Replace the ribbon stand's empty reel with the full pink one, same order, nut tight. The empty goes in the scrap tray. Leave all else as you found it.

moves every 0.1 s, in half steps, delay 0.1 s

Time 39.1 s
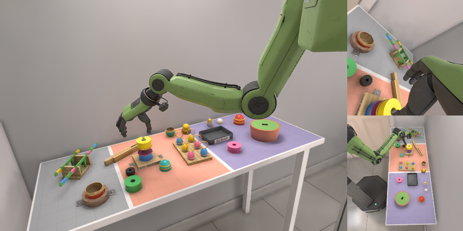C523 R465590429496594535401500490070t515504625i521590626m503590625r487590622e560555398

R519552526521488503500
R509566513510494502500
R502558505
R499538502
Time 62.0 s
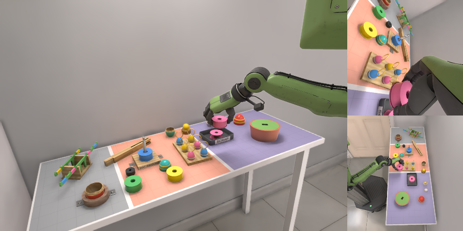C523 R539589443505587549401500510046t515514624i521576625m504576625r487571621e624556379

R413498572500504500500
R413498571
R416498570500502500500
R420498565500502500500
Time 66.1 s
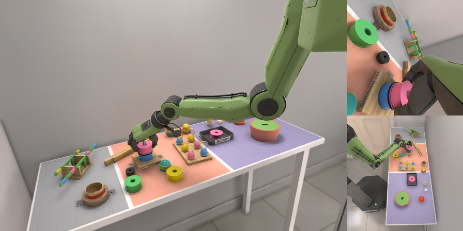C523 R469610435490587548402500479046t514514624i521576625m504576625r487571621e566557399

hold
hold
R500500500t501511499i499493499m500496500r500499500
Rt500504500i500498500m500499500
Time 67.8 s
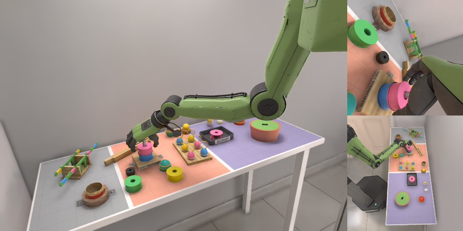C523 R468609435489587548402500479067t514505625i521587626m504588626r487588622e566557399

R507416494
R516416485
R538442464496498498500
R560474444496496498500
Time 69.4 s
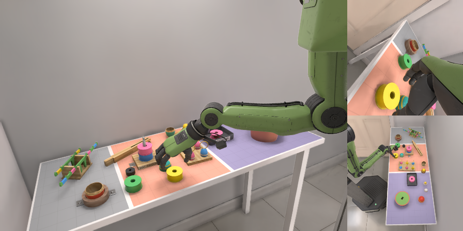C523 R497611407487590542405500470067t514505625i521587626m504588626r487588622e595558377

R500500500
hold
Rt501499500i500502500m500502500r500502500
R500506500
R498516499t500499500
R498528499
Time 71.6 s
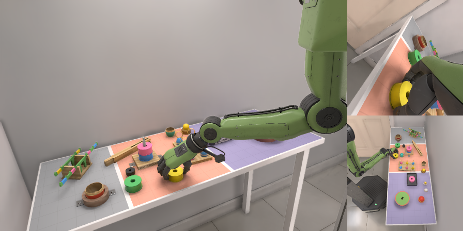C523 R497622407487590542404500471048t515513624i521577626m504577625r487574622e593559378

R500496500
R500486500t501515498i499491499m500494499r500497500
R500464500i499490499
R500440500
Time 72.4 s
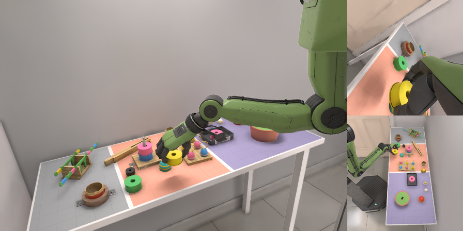C523 R497602407487590541405500470046t515515624i521576626m503576625r487571621e595558377

R456426544500506500500
R437458562500510500500
R426484572500514500500
R422494575500514500500
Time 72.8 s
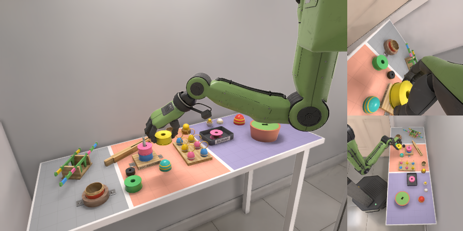C523 R487589417489590542403500475046t515515624i521576626m503576625r487571621e585560384

R426498572500514500500
R434498564500512500500t499514498m501495499r501499500
R448498551502510501500
R465498535502506501500
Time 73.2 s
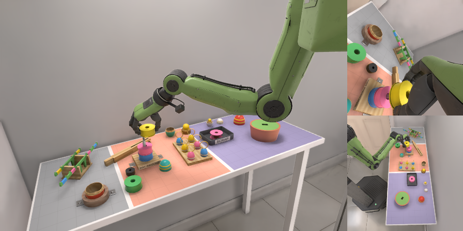C523 R472589431494590543401500485046t515515624i521576626m504576625r487571621e569558397

R480498520
hold
hold
hold
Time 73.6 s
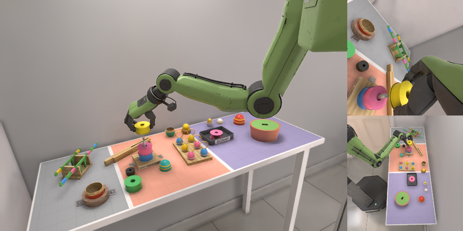C523 R469589435494590543401500486046t515515624i521576626m504576625r488571622e564556401

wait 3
R501500498
hold
hold
Rt501514498i500492498r500499500
R500502500
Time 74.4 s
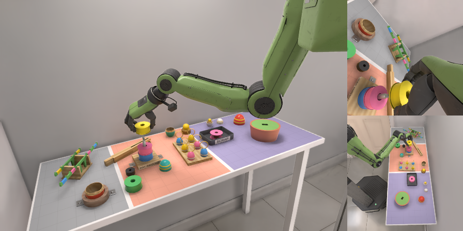C523 R469589435494590544401500486046t515514624i521576626m504576625r488571622e564556401

R498510499
R499520497t501515498i500492499
R499528497500500500500
R500532500
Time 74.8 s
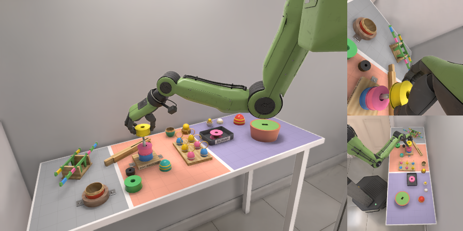C523 R469591435494590543401500486046t515514624i521576625m504576625r488571622e564556400

R500532500500500500500
R500528500
R499528497
R499530497
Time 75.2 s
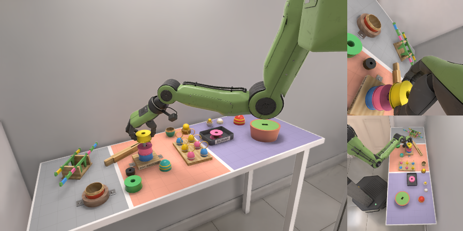C523 R469598435494590543401500486046t515515624i522576625m504576625r488571622e565556400

R500530500500498500500
R500526500
R500518500
R500510500
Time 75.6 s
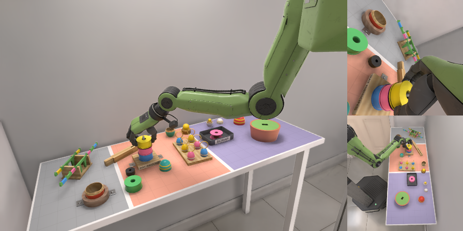C523 R468604435494590543401500485046t515515624i522576625m504576625r488571622e565556400

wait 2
R500500500500500500500t501512498i499494499m500496499
Rt500504500i500498500m500499500r500499500
Rt500499500i500501500m500501500r500501500
Rt500498500i500502500m500502500r500503500
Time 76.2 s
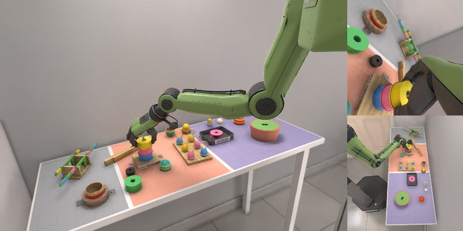C523 R468605435494590543401500485048t515514624i521577625m504577625r488571622e565556400

Rt500497500i500503500m500503500r500504500
Rt500496500i500504500m500504500r500505500
Rt500493500i500509500m500509500r500514500
Rt500495500
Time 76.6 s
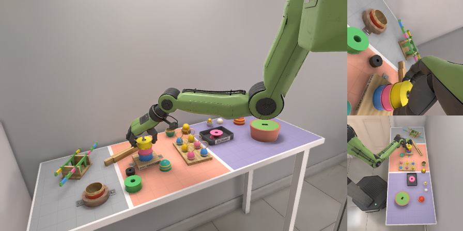C523 R468605435494590543401500485056t515510624i522581625m504581625r487577622e565556400

hold
hold
R500498500
R500486500
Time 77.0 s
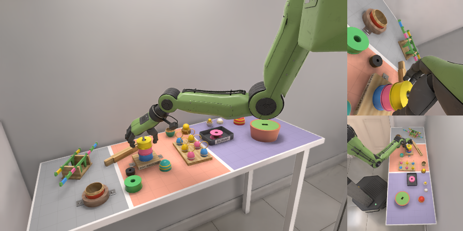C523 R468605435494590543401500485066t515506624i521587625m504587625r487588622e565556400

R501468498
R498438495497504501500
R493420490492508499500
R482434477483514499500
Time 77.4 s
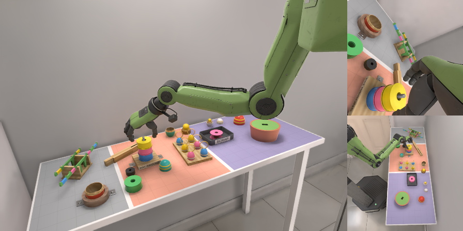C523 R468596434494591542401499487067t515506624i521587625m504587625r487588622e565556400

R475466463473518497500
R471490456469522497500
R470502456470524499500
R471512458471524502500
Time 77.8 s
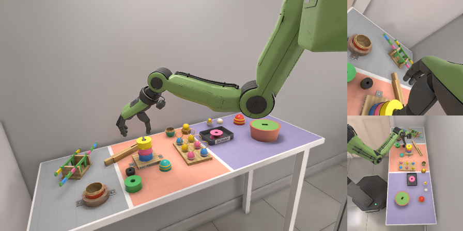C523 R463589426500597525400500500067t515506624i521587625m504587625r487588622e558554398

R472520459471524502500
R476544461472524503500
R479566464476522505500
R488584477486516502500
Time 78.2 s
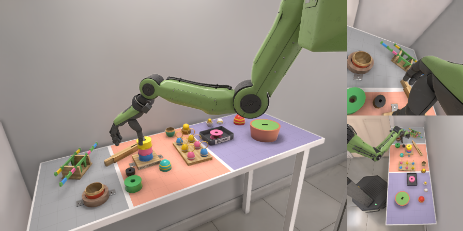C523 R458594418501600507401500516067t515506624i521587625m504587625r487588622e552553395

R493586490493508501500
R499568497
R500542500
R500518500
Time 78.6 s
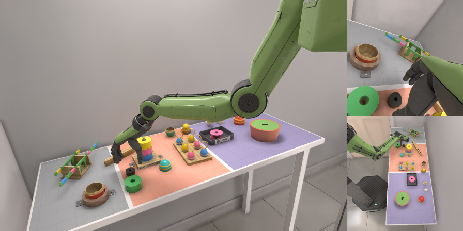C523 R457612415500600499403501523067t515506624i521587625m504587625r487588622e551552394

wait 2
R500500500
hold
R500504500t500506500i500495500m500495500r500495500
R500508500
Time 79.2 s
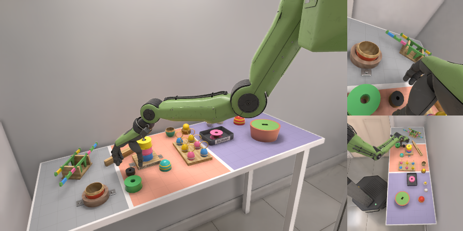C523 R457613415500600500403500523067t515506624i521587625m504587625r487588622e551552394

R498516499t500505500i500495500m500495500r500495500
R498526499t500504500i500495500m500495500r500495500
R500532500t500504500
R500530500t500501500i500499500m500499500r500497500
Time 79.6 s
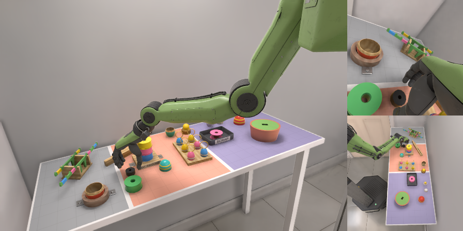C523 R456616415500600500403500523054t515512624i521581625m504581625r488582622e550552394

R500522500t500506500i499496500m500498500
R500514500t500501500i500499500m500499500
Rt500507499i500496499m500497499
R500502500t500499500i500501500m500500499
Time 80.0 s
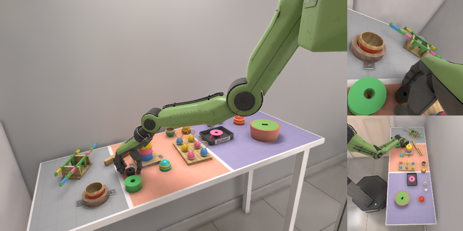C523 R457621415500600500403500523046t515516624i521577625m504578625r488579622e548551395

Rm500501500
Rm500501501
hold
Rt500509500i500492500m500492500r500491500
Rt500512500i500488500m500488500r500488500
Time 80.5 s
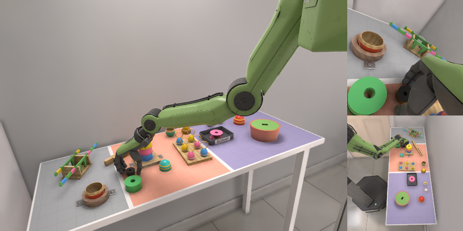C523 R456622415500600500403500523047t515516624i521578625m504579625r488579622e548551395

Rt500505500i500495500m500495500r500494500
Rt500505499i500498499m500498499r500495500
Rt501510498i500496499m500498499
Rt501514497i500493499m500496499
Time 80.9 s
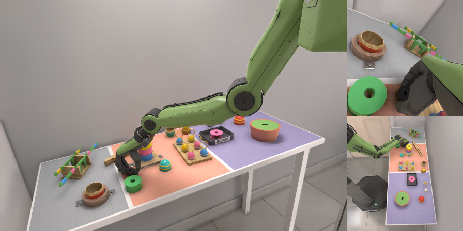C523 R456622415500600500403500523031t515524624i521570625m504570625r488569622e548551395

R500494500t501512497i500492499
R500486500t501512497i499491498m500494499r500498500
R500470500i499490498
R500448500r500498500
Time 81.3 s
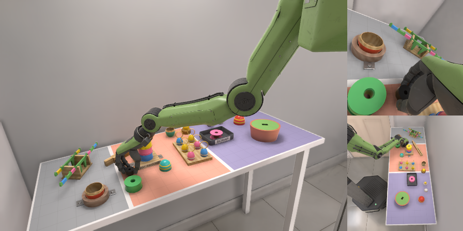C523 R457621415500600500403500523027t515527624i521570625m504570625r488566622e549551395

R500424500
R500408500500498500500
R502404505500500500500
R510406518500506500500
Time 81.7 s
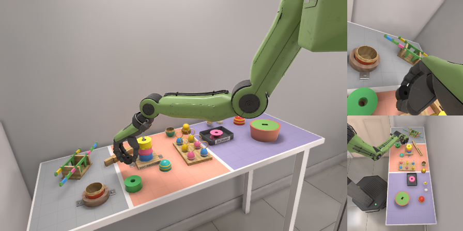C523 R456606415500600500403500523027t515527624i521569625m504569626r488564622e551552394

R522424538500514500500
R536450562500522500500
R543476574501528498500
R541492574501528498500
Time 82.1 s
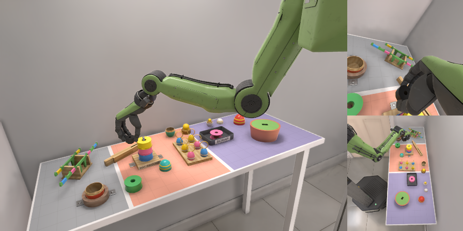C523 R461590422499600500405499531027t515526624i521569625m504569626r488564622e554553398

R533500559500522500500
R522502538500514500500
R512500523500508500500
hold
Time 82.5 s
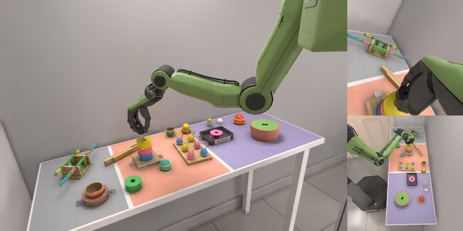C523 R468589434500600500411500546027t515526624i521569625m504569626r488564622e560554405

hold
hold
hold
R502506501
R503514499
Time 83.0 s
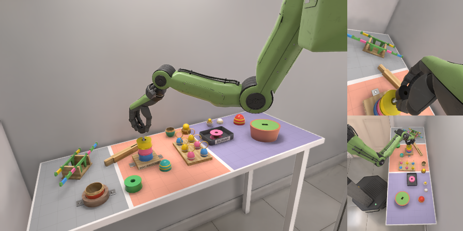C523 R468590435500600500412500547027t515526624i521569625m504569626r488564622e560554406

R503520499
R501522498
R501520498500498500500
R501518498
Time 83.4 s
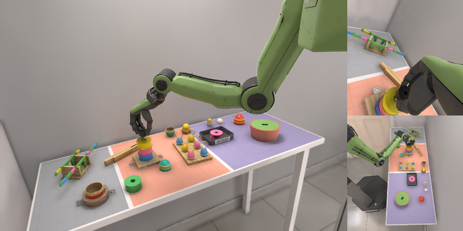C523 R469594435500600500412500547027t515526624i521569625m504569626r488564622e561554405

R500514500
R500512500
R500508500
R500506500
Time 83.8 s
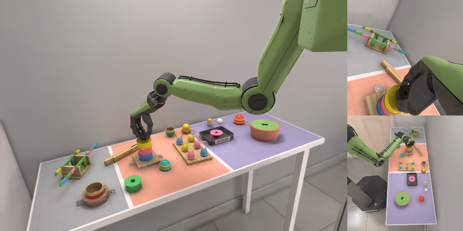C523 R469597435500600500412500547027t515527624i521569626m504569626r488564622e561554405

Rt500512497m501495498
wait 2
Rt500506499i500496499m500497499
Rt500501500i500501500m499500500
Rt500499500i500502500m500502500r500502500
Rt500497500i500503500m500503500r500503500
Rt500496500i500503500m500504500r500505500
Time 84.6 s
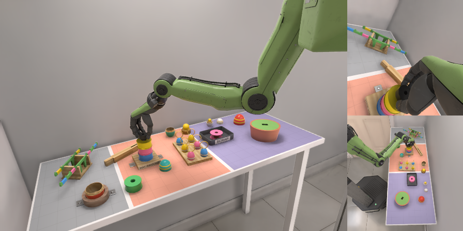C523 R469597435500600500412500547030t515525624i521571626m503570625r488564622e561554405

Rt500492500i500507500m500507500r500512500
Rt500492500m500506500r500512500
hold
hold
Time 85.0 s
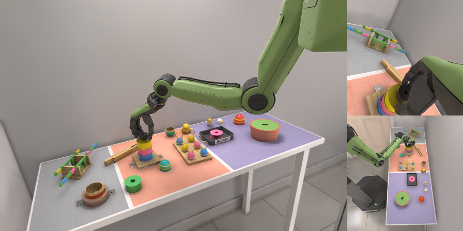C523 R469597435500600500412500547044t515518624i521577626m504577625r488576622e561554405

hold
R494498504
R482498511
R470500508500498500500
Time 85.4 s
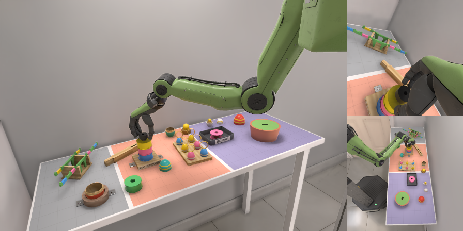C523 R468597436500600500412500547047t515515624i521578626m504578625r488579622e561554405

R462502492500494500500
R455500488500492500500
R450500504t502508500
R457500527502502501500t500510500
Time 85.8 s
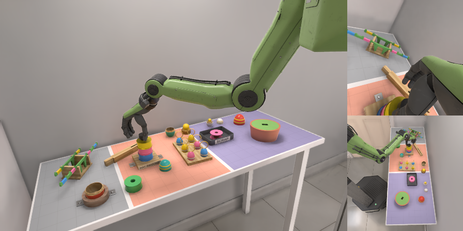C523 R462597435500600500410501544055t516508624i521578626m504578625r488579622e554552405

R475500546502508501500t496511500
R504502550500512500500t494508499
R530502540500514500500
R543500517500510500500t497500500
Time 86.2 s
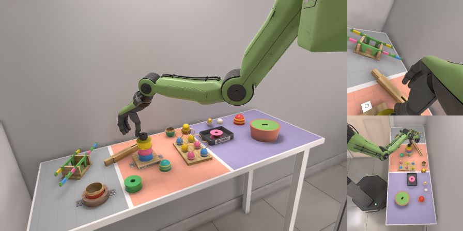C523 R457597443500600500413501549042t516521624i521578626m504578625r488579622e548548409

R548500495t498496500
R538502473500498500500t499494501
R524502456500490500500t501491501
R498500451500486500500t505491501
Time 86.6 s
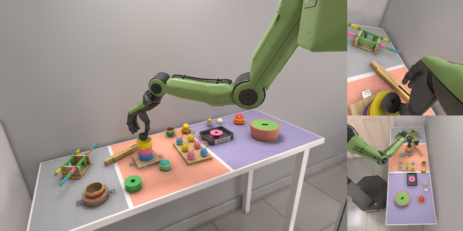C523 R465597442500600500414500551042t508521623i521578626m504578625r488579622e556551410

R471500456499486502500t508494501
R453500477499490502500t509499501
R446500502t508505500
R458502529500502500500t504508500
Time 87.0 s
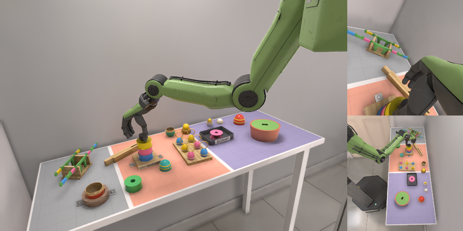C523 R460597435500600500410500543056t517507625i521578626m504578625r488579622e554552405

R477502547500510500500t499510500
R503500547500512500500t496508500
R527500538502512501500t493504500
R542502519502510501500t493500500
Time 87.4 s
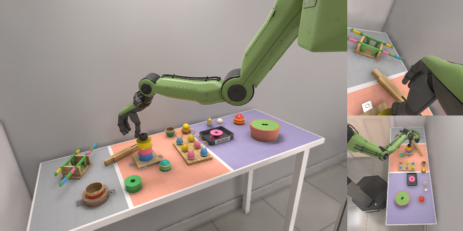C523 R457597443500600500413500549043t521520624i521578626m504578625r488579622e548548409

R550504496500504500500t493496500
R541504472500498500500t496492500
R525504454500490500500t500490501
R513500451500490500500t504490501
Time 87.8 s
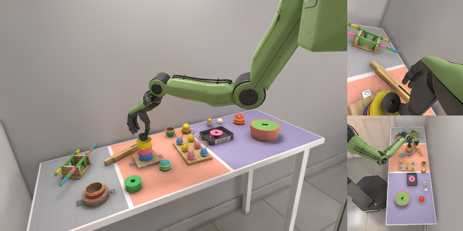C523 R465597442500600500414500551043t509520623i521578626m504578625r488579622e556552409

R515500463500492500500t507494501
R513500480t507498500
R510500492t502502500
hold
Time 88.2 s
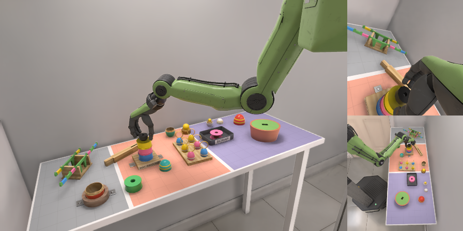C523 R468597435500600500411500546051t515512624i521578626m504578625r488579622e561554405

R500500500t500503500
hold
R492500503t500501500
R484502510
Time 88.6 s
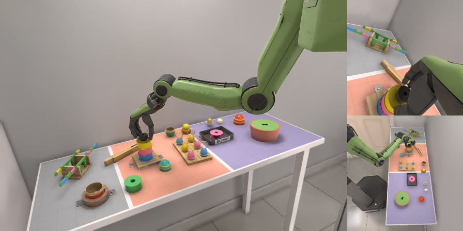C523 R468597435500600500411500546048t515515624i521578626m504578625r488579622e561554405

R473502507500498500500
R462500492500494500500
R455498488500492500500
R450498504t501508500
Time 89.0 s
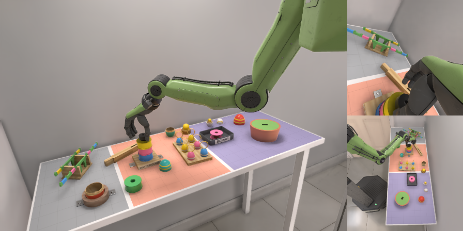C523 R463598435500600500410500544054t515509624i521578626m504578625r488579622e556553405

R457500527500502500500t499509500
R475500546500508500500t496510500
R504502550500512500500t493507499
R528502539501512503500t493503499
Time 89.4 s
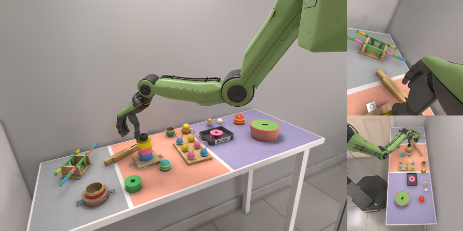C523 R456598441501600500412501547044t518519625i521578626m504578625r488579622e548548408

R543500517501510503500t495500499
R549500494t497497500
R538502484t500494501
R521502488t502492501
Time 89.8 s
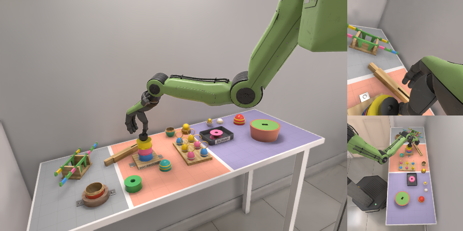C523 R464598444499600500414499552040t510523623i521578626m504578625r488579622e555551410

Rt505492501
Rt505493501
Rt506495501
Rt506497501
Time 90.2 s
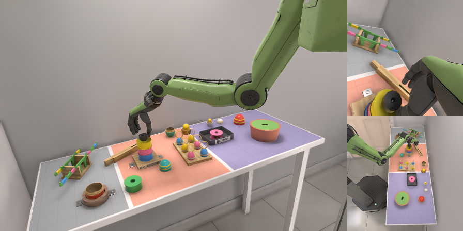C523 R466598443500600500414500552048t511515624i521578626m504578625r488579622e557552409

R500500496500498500500t506499500
R499500478500494500500t506501500
R499500462500490500500t506502500
R498500471t506504500
